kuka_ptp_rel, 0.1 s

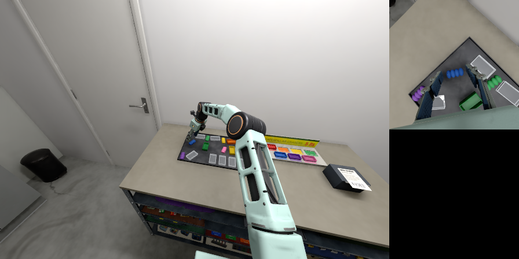R joints -6 64 30 52 -17 52 -34, 709 300 64, 17 30 -94, 87 -50 0, 68. Torso joints 364. Base. Camera 6 151 665, 79 15 -60, 18 -98 0

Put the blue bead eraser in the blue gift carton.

PTP_REL {A1 -0.13, A2 -0.01, A3 -0.36, A4 0.62, A5 0.00, A6 -0.82, A7 0.84}
